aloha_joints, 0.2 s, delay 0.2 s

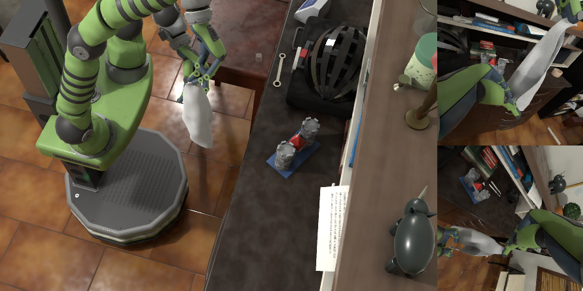R joints 109 -32 113 45 -26 105 0, 484 -212 1555, -31 -44 -84, 94 -28 -19, 0, tips 16 32 146, 15 46 146, 6 37 69. L joints -35 6 18 110 -42 29 94, 444 -158 1371, 2 -70 -71, -100 -3 0, 16, tips 16 -17 147, 15 -61 144, 6 -35 80. Torso joints 528. Camera 739 -908 2548, -13 47 -88, 96 28 1
[-0.614, 0.112, 0.306, 1.924, -0.740, 0.504, 1.632, 0.13, 0.016, -0.017, 0.147, 0.015, -0.061, 0.144, 0.006, -0.035, 0.080, 1.901, -0.551, 1.969, 0.792, -0.459, 1.838, -0.001, 0.00, 0.016, 0.032, 0.146, 0.015, 0.046, 0.146, 0.006, 0.037, 0.069, 0.528]

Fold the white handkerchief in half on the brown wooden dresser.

[-0.624, 0.121, 0.304, 1.923, -0.765, 0.502, 1.661, 0.11, 0.015, -0.019, 0.147, 0.015, -0.062, 0.144, 0.006, -0.034, 0.081, 1.902, -0.552, 1.969, 0.791, -0.458, 1.838, -0.001, 0.00, 0.017, 0.065, 0.140, 0.022, 0.012, 0.124, 0.007, 0.037, 0.067, 0.528]
